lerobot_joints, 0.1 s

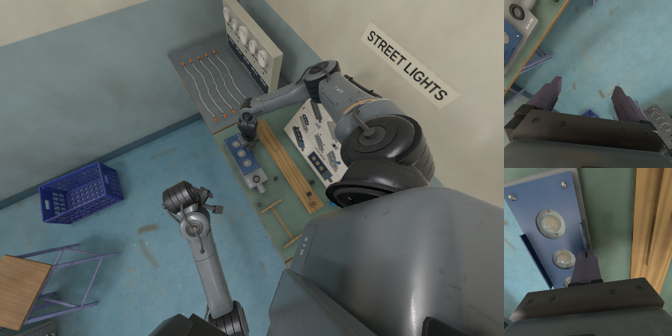R joints 40 60 -78 79 -52 -15 -44, 384 -438 856, 0 2 -100, -58 -81 -1, 2. L joints 14 -7 -45 99 12 -115 34, 388 -53 1056, 0 0 -100, 0 100 0, 94. Torso joints 619. Base. Camera 183 -50 1725, 15 -31 -94, -91 -42 0
{"right_j1.pos": 39.5, "right_j2.pos": 59.9, "right_j3.pos": -78.1, "right_j4.pos": 79.1, "right_j5.pos": -52.0, "right_j6.pos": -15.5, "right_j7.pos": -43.5, "right_grip.pos": 2, "left_j1.pos": 14.1, "left_j2.pos": -7.1, "left_j3.pos": -44.5, "left_j4.pos": 99.4, "left_j5.pos": 11.7, "left_j6.pos": -114.9, "left_j7.pos": 34.1, "left_grip.pos": 100, "t1.pos": 618.7, "forward.pos": 0.0, "left.pos": 0.0, "turn_left.pos": 0.0}

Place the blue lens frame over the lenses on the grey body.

{"right_j1.pos": 39.2, "right_j2.pos": 59.3, "right_j3.pos": -78.3, "right_j4.pos": 78.1, "right_j5.pos": -51.2, "right_j6.pos": -15.3, "right_j7.pos": -44.1, "right_grip.pos": 0, "left_j1.pos": 14.1, "left_j2.pos": -7.1, "left_j3.pos": -44.5, "left_j4.pos": 99.4, "left_j5.pos": 11.7, "left_j6.pos": -114.9, "left_j7.pos": 34.1, "left_grip.pos": 100, "t1.pos": 618.7, "forward.pos": 0.1, "left.pos": 0.0, "turn_left.pos": 0.0}
